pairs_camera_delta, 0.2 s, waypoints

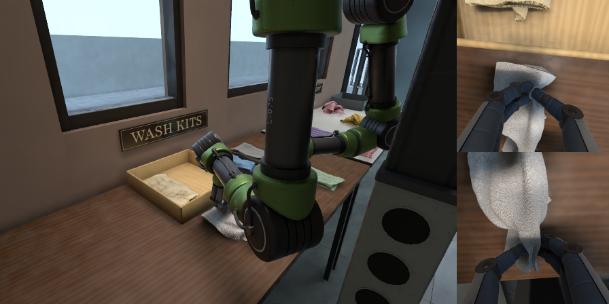R 95 216 754, -4 91 41, 66 -28 70, 5, tips 0 -13 145, 12 10 147, -12 8 148. L -15 174 839, -4 91 41, 66 -28 70, 0, tips 0 6 145, 12 -9 148, -12 -10 147. Base. Camera 546, 4 -91 -41

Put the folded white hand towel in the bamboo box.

R: position x=+1 y=+0 z=+2 rotation rx=+0.1 ry=+0.0 rz=+0.0 grip=-5 thumb thumb_x=+0 thumb_y=+17 thumb_z=-8 index index_x=+0 index_y=-15 index_z=-7 middle middle_x=+0 middle_y=-16 middle_z=-8 | L: position x=+1 y=+1 z=+1 rotation rx=+0.2 ry=+0.0 rz=-0.1 thumb thumb_x=+0 thumb_y=-17 thumb_z=-9 index index_x=+0 index_y=+16 index_z=-7 middle middle_x=+0 middle_y=+15 middle_z=-6 | base forward=+0 left=+0 turn_left=+0.0
